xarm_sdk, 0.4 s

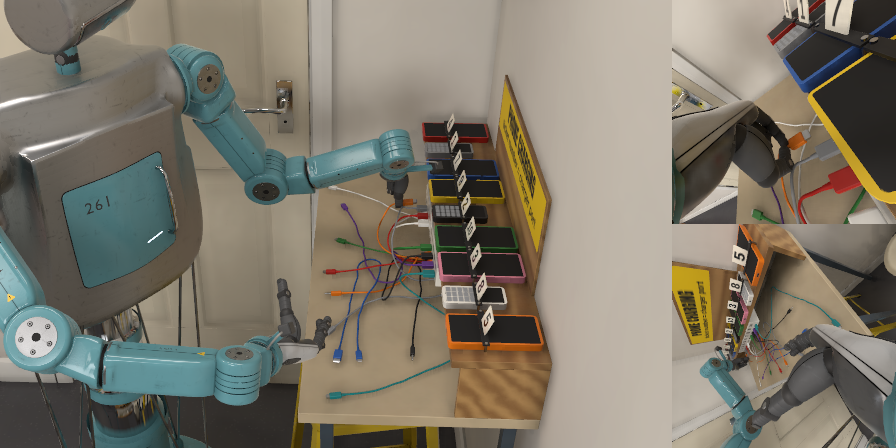R 433 125 201, -59 78 21, 35 48 -80, 96, tips 15 -12 123, 21 106 124, 4 106 125. L 239 635 74, 9 3 -100, 75 -66 4, 0, tips 15 -39 107, 19 -52 108, 7 -45 63. Base. Camera 1168 -619 1072, -55 62 -56, 74 67 0
right.set_servo_cartesian([432.6, 124.7, 200.8, -75.6, -34.1, 29.2])
right.set_gripper_position(850)
right.move_thumb(15.1, -12.0, 123.1)
right.move_index(21.2, 105.7, 124.2)
right.move_middle(4.1, 106.3, 125.3)
left.set_servo_cartesian([239.0, 634.8, 73.9, 177.4, -4.5, 48.8])
left.set_gripper_position(0)
left.move_thumb(15.5, -39.0, 106.6)
left.move_index(19.0, -51.8, 108.5)
left.move_middle(6.8, -45.3, 62.7)
base.move(0.0, 0.0, 0.0)

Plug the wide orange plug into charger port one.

right.set_servo_cartesian([432.5, 124.8, 200.8, -75.6, -34.1, 29.2])
right.move_thumb(15.0, -12.0, 123.1)
left.set_servo_cartesian([244.2, 639.0, 73.8, 177.1, -1.9, 50.5])
left.move_thumb(18.4, -48.2, 101.5)
left.move_index(21.0, -42.9, 102.5)
left.move_middle(6.8, -44.9, 63.4)
base.move(-0.1, 0.1, 0.0)
